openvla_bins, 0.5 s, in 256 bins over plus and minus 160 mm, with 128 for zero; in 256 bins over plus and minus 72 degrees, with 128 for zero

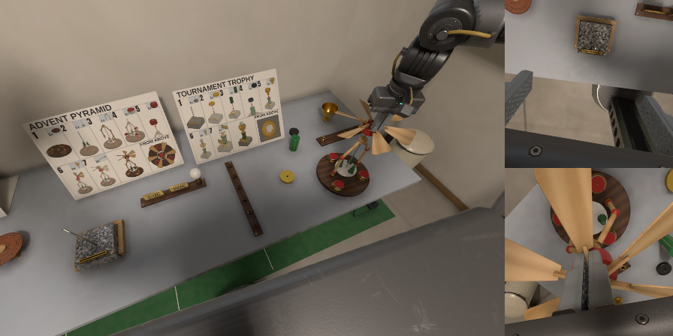R 367 -121 623, 1 55 84, -100 -7 6, 3. L -528 -26 315, 0 58 81, 96 -24 17, 110. Base. Head -17 54. Camera 1490, 0 -58 -81

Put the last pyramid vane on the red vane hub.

128 127 127 128 131 130 41 128 128 128 128 128 128 255 128 128 128 128 128
